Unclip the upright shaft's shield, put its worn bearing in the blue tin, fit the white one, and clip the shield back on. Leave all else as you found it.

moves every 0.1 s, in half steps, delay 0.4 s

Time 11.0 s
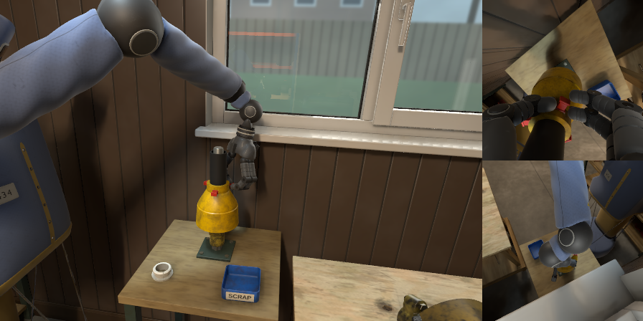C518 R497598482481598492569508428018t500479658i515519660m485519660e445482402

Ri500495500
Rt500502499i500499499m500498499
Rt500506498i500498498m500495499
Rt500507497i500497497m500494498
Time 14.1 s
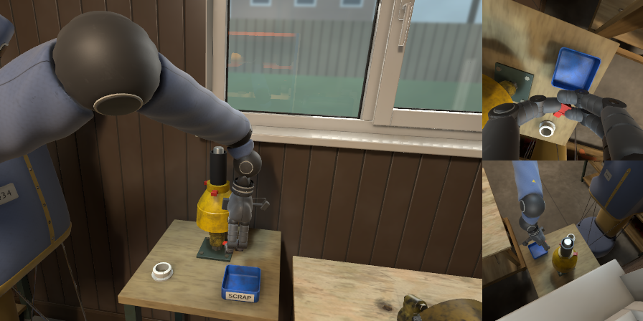C518 R497627435489599503508504400000t500487657i515501656m485514660e458501343

R439562518501520498500t500509496i500497498e516550498
R464554514500512500500t500510495i500496497m500484491e514540502
R487546505t500507496i500498498m500487492e513536501
R497534501t500505497i500500499e509528499
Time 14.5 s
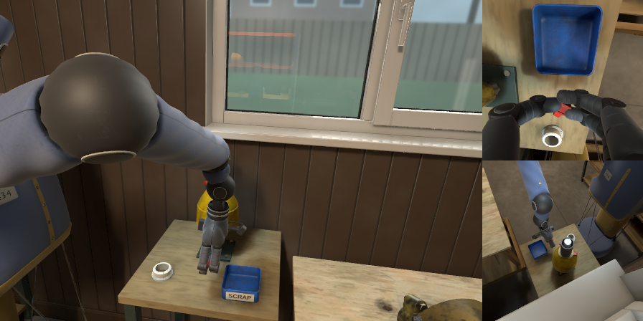C518 R482643432491599506485504401000t500487657i515500656m485514660e460513333

R500522500t500504498m500490494e505518498
R499508502t500502500m500496499e503510499
Rt500500501i500501500m500501501e502506501
Rt500498501i500502501m500502501
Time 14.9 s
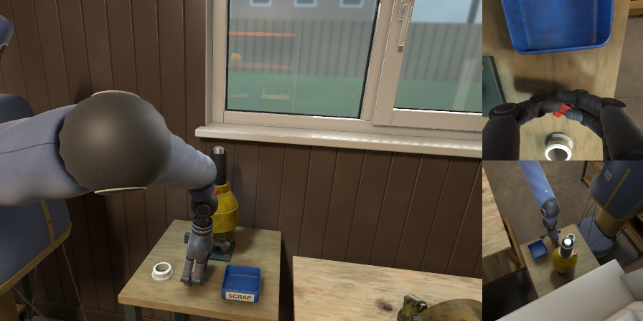C518 R474656435493599507475505403000t500487657i515500656m485514660e463522333

Rt500497500i500504501m500503501
Rt500495500i500505501m500505501
Rt500489502i500518502m500510501
Rt500488503i500517503m500512501
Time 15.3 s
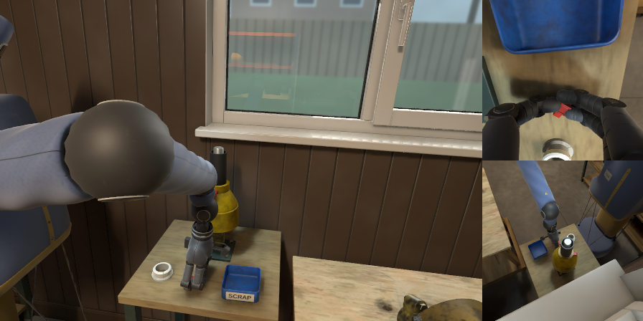C518 R474658435492599507475505403000t500486657i515500655m485514660e464524334

Rt500489503i500517504m500511502
Rt500492502i500513504m500508501
Rt500494502i500512504
Rm500504502
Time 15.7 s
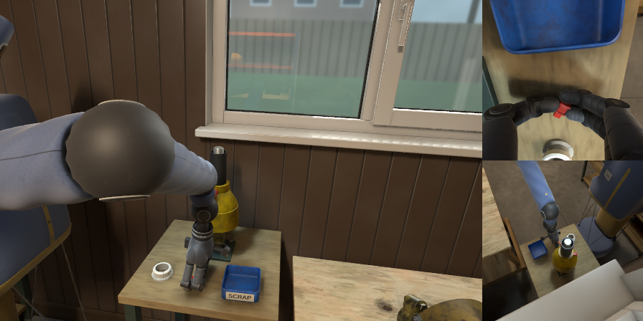C518 R474659435492599507475505403008t500482657i515507656m485517659e464524334

Rt500503501i500504503m500498501
Rt500505501i500501503m500496501
Rt500506500i500500502
R498502499t500499500i500505503m500500501
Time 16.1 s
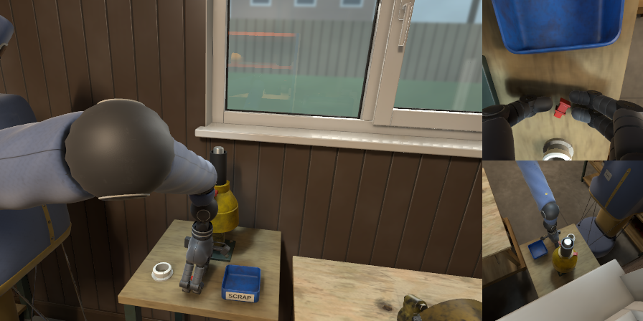C518 R474658435493600507475505403028t500472658i515520657m485526659e464524334

R499482502502500501500i500506503m500502500
R500460500502502501500t500498500i500504503m500500501
R500446494501510498500t500503499i500498500m500497499
R499444487501520498500t500506498i500494498m500494498
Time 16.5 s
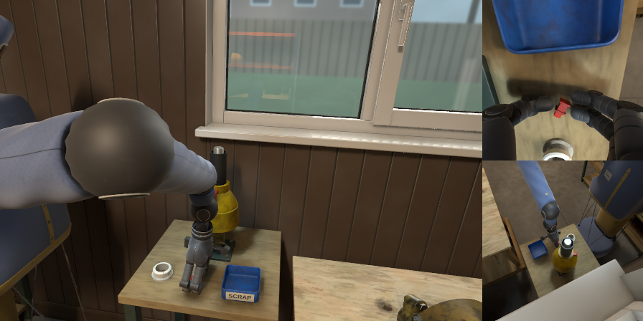C518 R474658435493600506475504403024t500476659i515520658m485524660e464524334

R502428486502528501500t500503499i500498499m500498499e476466458
R507408488502534501500t500499501i500501501m500501501e471454456
R507394494502536501500i500502501m500502501e469452459
R506394502502536501500e471454471
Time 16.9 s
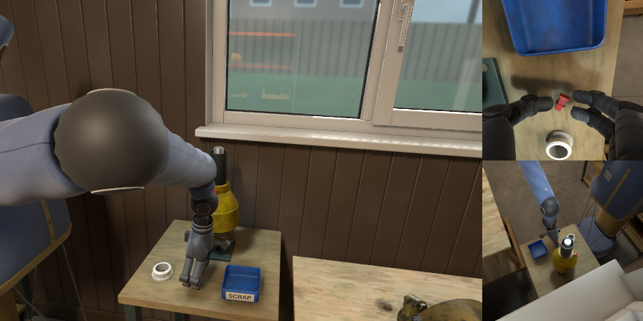C518 R474651434493600507472505404027t500475658i515524660m485524660e462520331

R507396509504536502500e472456478
R506402517504536502500
R510410528504536502500
R515416538504536502500
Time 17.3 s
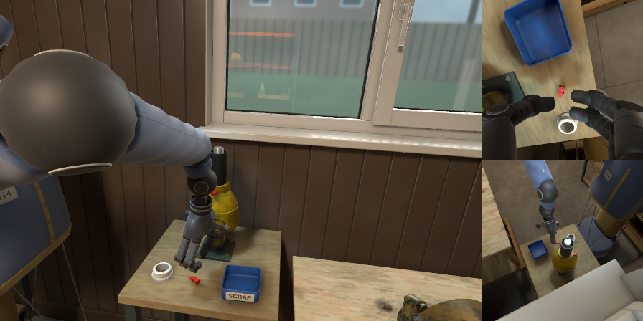C518 R475632431496599511449507414023t500477658i515522660m485522660e456510322

R523422550504536502500
R529424561504536502500e501474539
R530428569506534502500e502474548
R529436568506532502500
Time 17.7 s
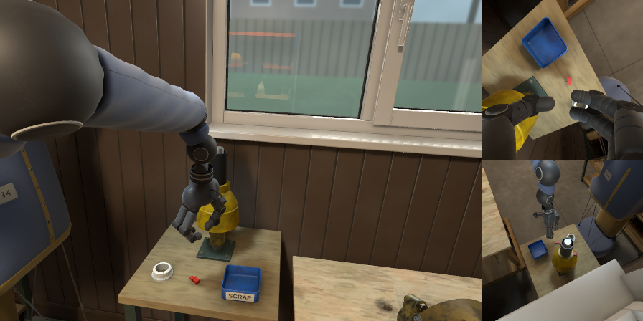C518 R477611435499599515427510432024t500476659i515523660m485522660e450501320

R515466554504522502500
R504494538502512501500
R500504522
R499502508501502498500
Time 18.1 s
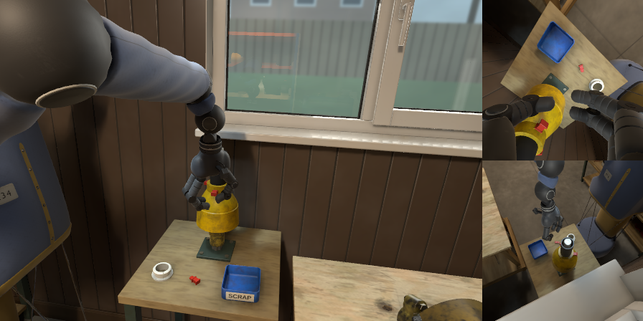C518 R484594447502598519411510455024t500476659i515523660m485522660e450494328

hold
hold
R497498503
hold
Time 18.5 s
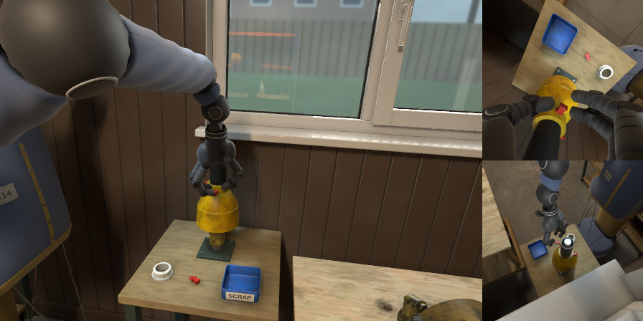C518 R486590456502598520406509466024t500476659i515523660m485522660e452494335

hold
hold
hold
hold
R498498504
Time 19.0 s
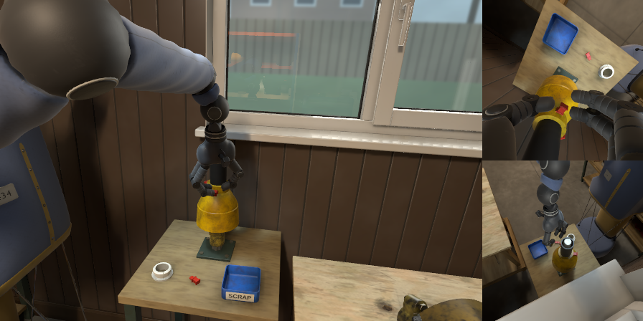C518 R486590456503598520406510466024t500476659i515523660m485522660e452494335

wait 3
R492508520500502500500t500502499i500499499m500499499
R484518539500504500500t500506497i500496498m500496498
R486524540t500503499i500498499m500498499
R492522529500502500500t500506498i500495499m500495499
R495520517t500509496i500492497m500493497
R498518510t500500502i500499502m500499502
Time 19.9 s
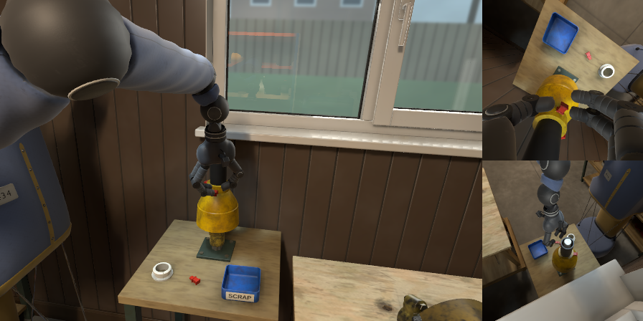C518 R485591457503598521406510467024t500476659i515522660m485522660e453494336

R500512506t500495503i500498502m500498502
R498506504i500498502m500503502
Ri500496501
Ri500495500
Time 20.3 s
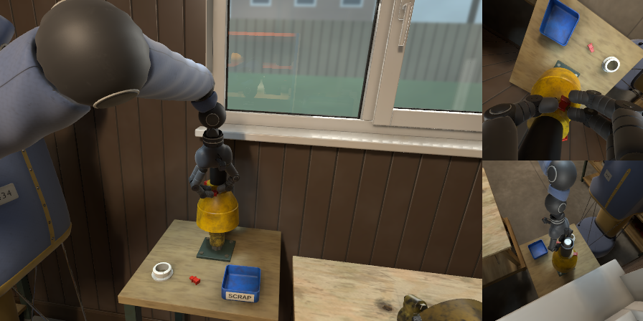C518 R484596464503598520406510469011t500484656i515517658m485517658e456497342

Ri500495500m500501500
R497498503i500495500
Rt500501500i500499500
Rt500507497i500497497m500495498
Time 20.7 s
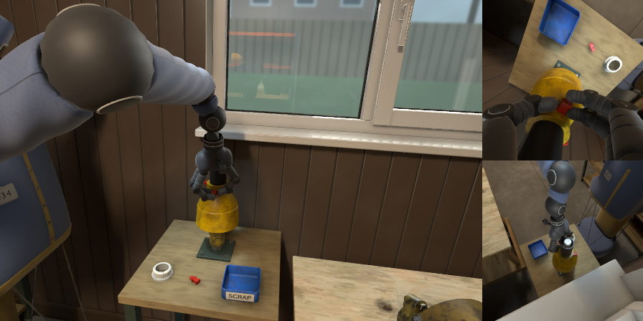C518 R484598464503598521406510469014t500480658i515514660m485518660e456499342

Rt500512494i500493495m500491496
Rt500514493i500490494m500488495
hold
R497498503t500513494i500494498m500489496
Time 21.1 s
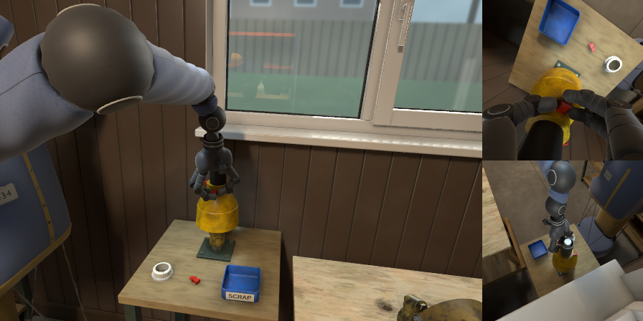C518 R484598464503598521406510469013t500479658i515509660m485519660e456499342

Rt500513493m500488495
R495500496t500514493i500494498
R493500491t500514492i500493497m500487494
R493500486t500513493i500494498m500487494
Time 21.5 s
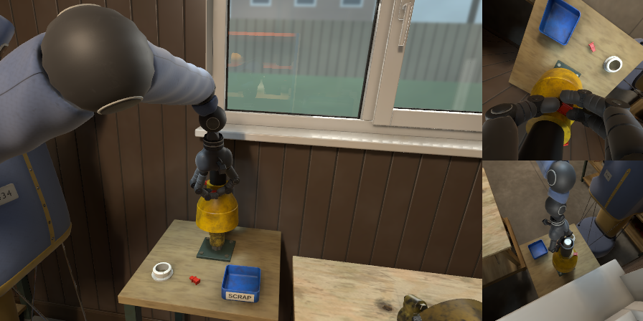C518 R484598464504598521405510469004t500484657i515504657m485516659e456499342

R493500480e495498481
R492498473t500512493i500498500m500486493
R486502471500502500500t500509496i500501502m500488494
R467518469499508502500t500507496i500502502
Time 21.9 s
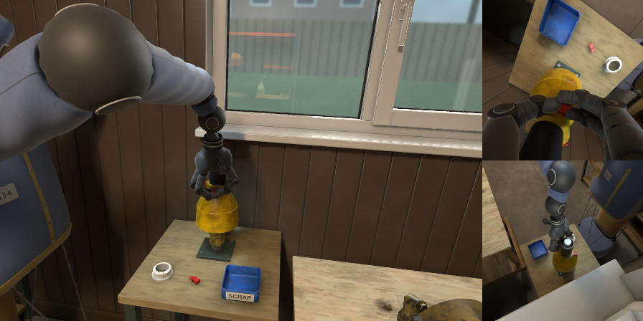C518 R484598464504598521406510469000t500486657i515500656m485515659e456499341

R447536470497516503500m500488494
R433554475495524502500
R428568481494530504500t500509495i500500501m500487493e513530499
R430578497494534504500t500510493i500499500m500486492
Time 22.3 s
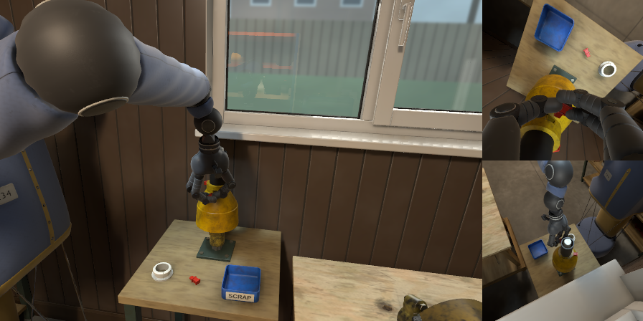C518 R481599457504598521405510470000t500489657i515500657m485515660e455498336

R436582515494534504500t500512493i500498500m500485492
R439584529494532504500
R440582536495530502500i500498500m500483491
R441582543496528500500e531546584
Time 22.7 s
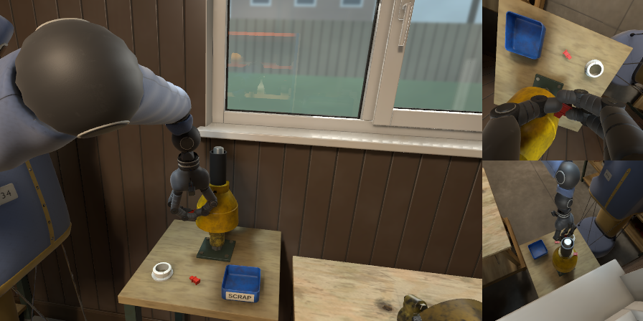C518 R467613452505598517401507490000t500489657i515500657m485515660e456504332

R445580545496528500500e527546589
R455582542496528500500e525554581
R468584537497526501500e521562571
R483574521498516499500
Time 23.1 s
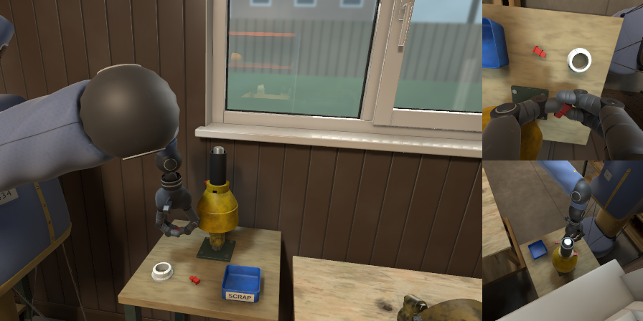C518 R453632458506599512401505514000t500489657i515499657m485515660e463514345

R493558506500506500500t500511493i500500501m500484491
R497540501500502500500t500508495i500503502m500486492
R499522502t500506497i500502502m500489495
R499510502t500502499i500501500m500496498
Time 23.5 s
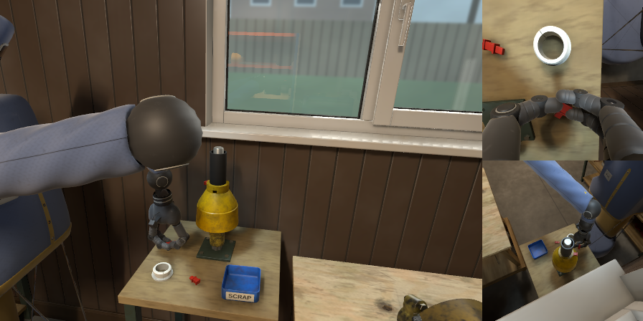C518 R445651466508599507406505533000t500489657i515499657m485515660e469525364

Rt500499500m500500501
Rt500498500i500502500m500502501
Rt500497500i500504501m500503501
Rt500496500i500506501m500505501
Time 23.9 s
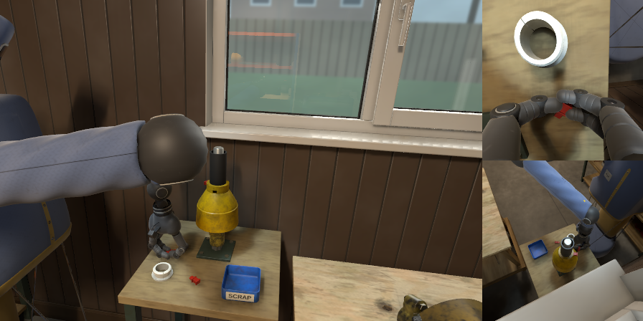C518 R445658467508599507406505535000t500489657i515499658m485515660e471533368

Rt500489501i500522502m500512501
R497502501t500488502i500525503m500513502
Rt500488503i500525503m500513502
Ri500519503m500509502
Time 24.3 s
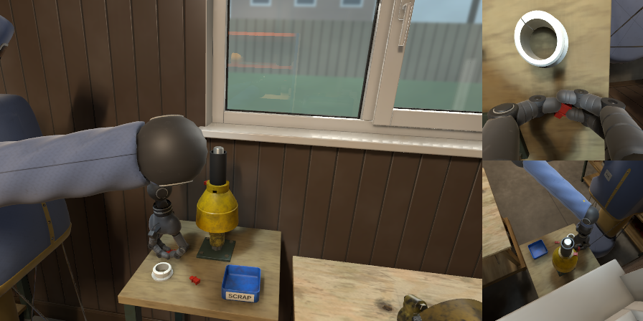C518 R445659467508599507406505535000t500486657i515500657m485516659e471533367

Rt500495502i500514504m500507502
Rt500502501i500502503m500498501
Rt500504500
Ri500498503m500496501
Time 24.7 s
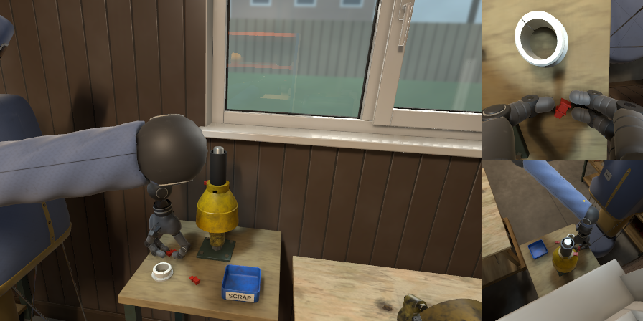C518 R445658467508599507406505535027t500475658i515522657m485527659e471533367

Ri500498503m500496501
Ri500498503m500496501
Ri500498502m500496500
Ri500497502
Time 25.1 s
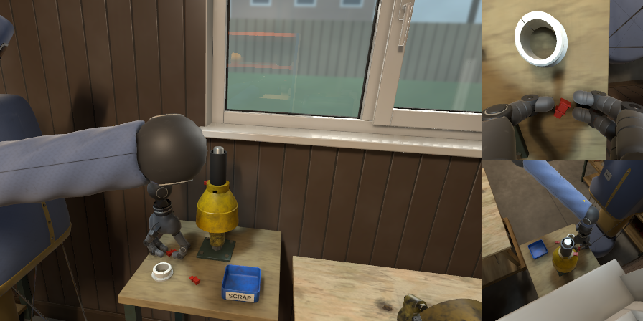C518 R445658467507600507406504535027t500476658i515525657m485526659e471533367

Rt500502499i500500501m500498499
R500494500i500500501
R500472500t500499500i500502502m500502500
R499454502501504498500i500500502m500501501
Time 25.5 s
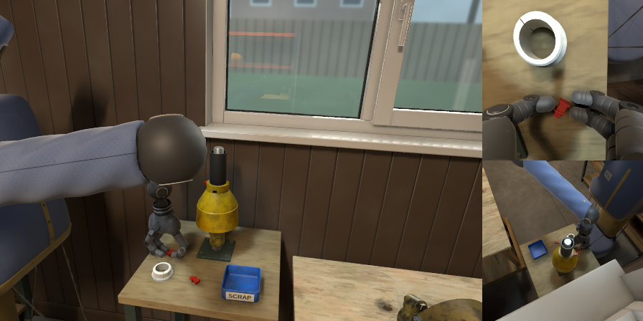C518 R444658467507600507406504535023t500477658i515523658m485522660e471533367

R500450504499514497500t500498501m500502501
R503450508498524499500e487446512
R506450511498532499500e478418523
R509448515496536498500e481432527
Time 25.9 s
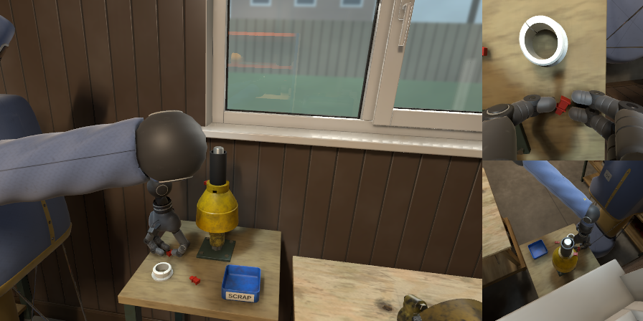C518 R445655467508599507407505535022t500478658i515523659m485521659e470531367

R508448516496538498500e487460521
R511448515498538499500e482452518
R513448516498536499500e471428523
R513450516499536497500e473438524
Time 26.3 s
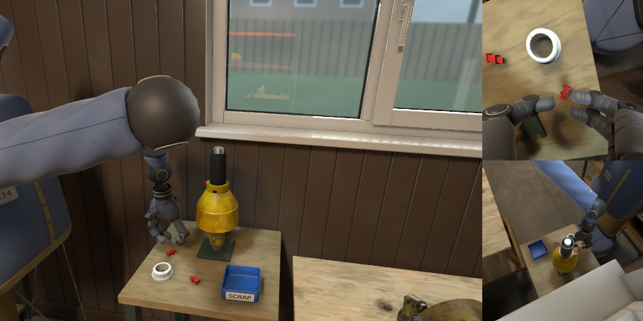C518 R446644468510599504416506553024t500477658i515523660m485522660e467518370

R515452517499536497500
R517452516499536497500e479462520
R520450519497538497500e466438529
R521444524497536497500e467442532
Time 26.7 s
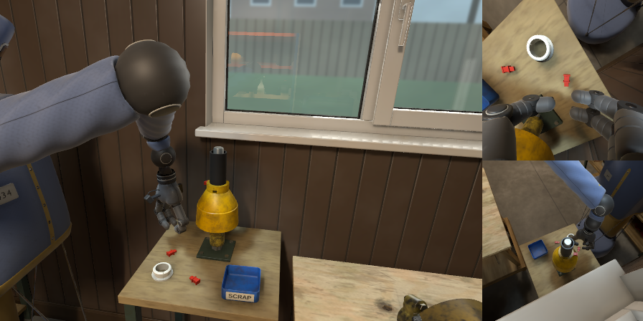C518 R449632471511599500434507575024t500477658i515523660m485523660e462505375

R521440528500536496500e477462525
R525434529500536496500e471458525
R525430528498536495500e453438535
R524424531499536493500e453440535
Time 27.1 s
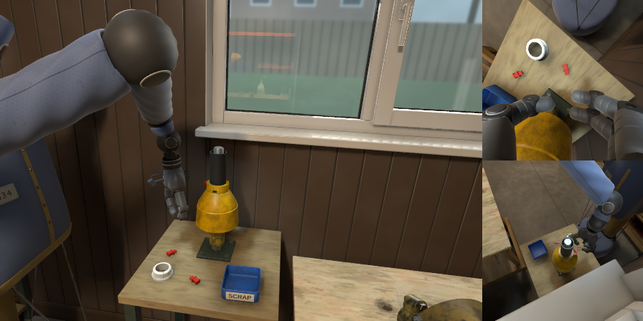C518 R453622475512599496459509591024t500477658i515523660m485523660e456494380

R522422531500536494500e464454531
R523426529500536494500e451446534
R524428527500536494500e447446539
R520446521500530494500
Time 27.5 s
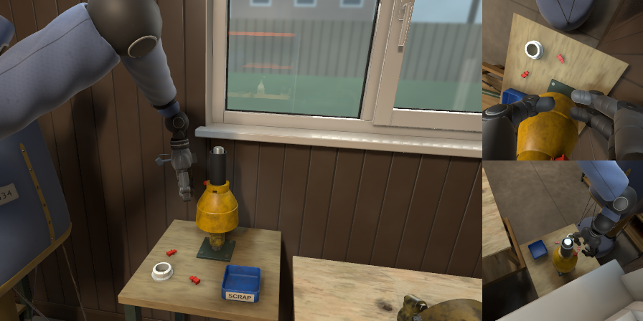C518 R459606481514599491486511598024t500477658i515523660m485523660e448482387

R521480511500518496500
R519504501499510497500
hold
hold
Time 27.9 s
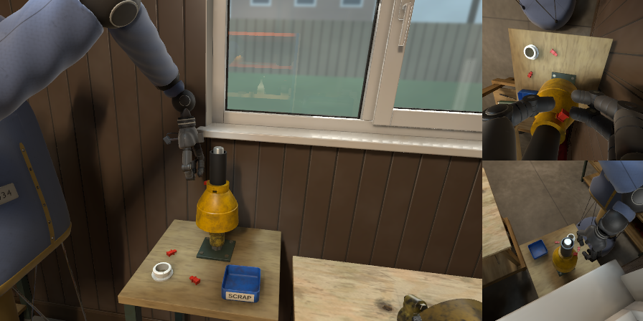C518 R464591487515598488514510599024t500477658i515523660m485523660e437470395

hold
R498498499
hold
hold
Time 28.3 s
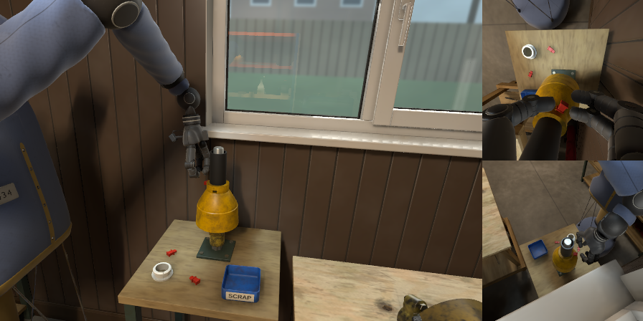C518 R468590487515598486521510597024t500477658i515523660m485523660e437470397

hold
hold
R513508499t500501500i500499500m500499500
R530518495500502500500t500506498i500496498m500496498
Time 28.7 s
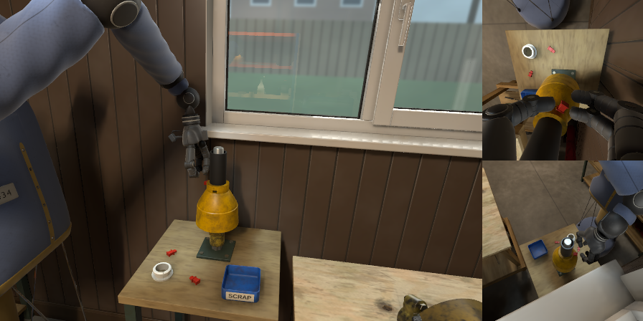C518 R468590487516598486520510597024t500477658i515523660m485523660e437470397

R531524493500504500500t500502499i500498499m500498499
R520524493t500506497i500495498m500495498
R510520496t500499500i500499500m500500501
R504516495501500498500t500503499i500497499m500497499e507508499
R501510498t500501502i500497501m500497501
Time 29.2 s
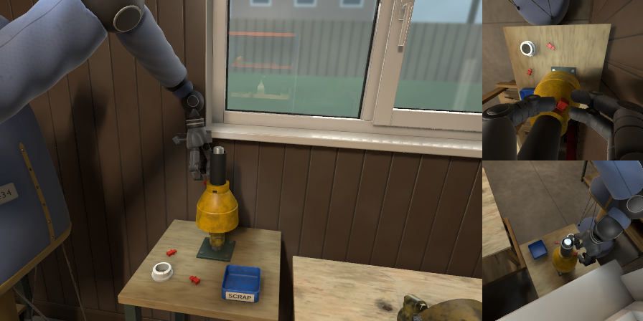C518 R472593486515598486521510597019t500480658i515521659m485521659e438471397

R500504500t500497502
Ri500497501m500497501
Rt500496502i500496501m500496501
Ri500496501m500496501
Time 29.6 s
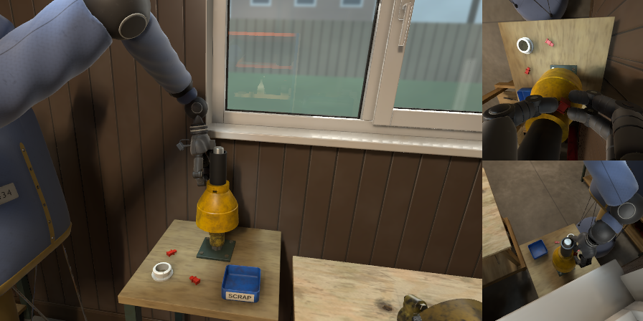C518 R474598485516598486522510597014t500482656i515518658m485518659e441474397

Ri500495500m500495500
Ri500495500m500500499
Ri500495500
Rt500503500i500498499m500496499
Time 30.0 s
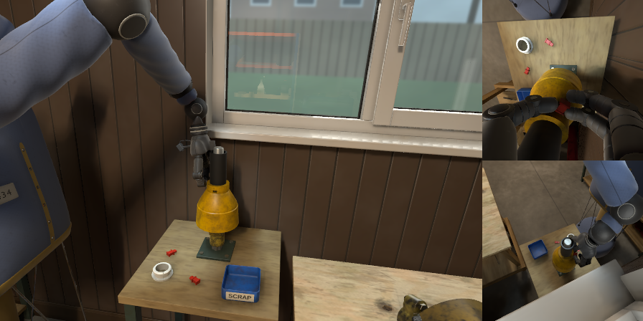C518 R474598485516598486522510597011t500481657i515514660m485514660e441474397

Rt500508497i500496496m500491496
Rt500513494i500492494m500487494
hold
Rt500513494i500494497m500486493
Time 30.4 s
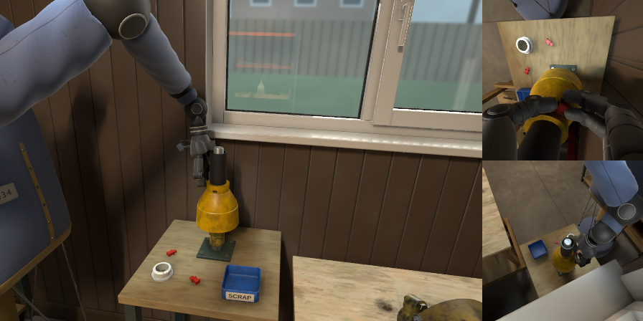C518 R474598486516598486522510597009t500480657i515508660m485514660e441474397

R496500505i500496499m500485493
R491500507t500513493m500484492
R487500512t500514493m500483492
R483500515i500498500
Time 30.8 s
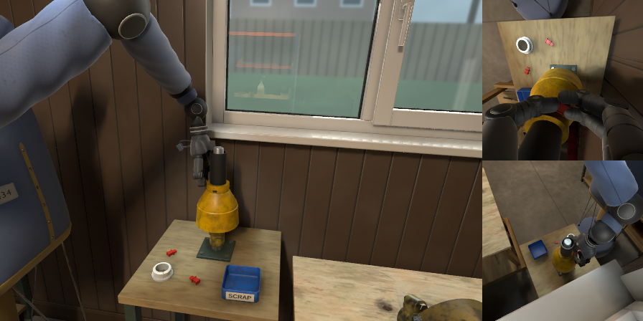C518 R474598485516598486522510597001t500484657i515502655m485513660e441474397

R476500521
R475502520t500512493
R466514521m500484492
R457530521t500509494i500500501m500486493
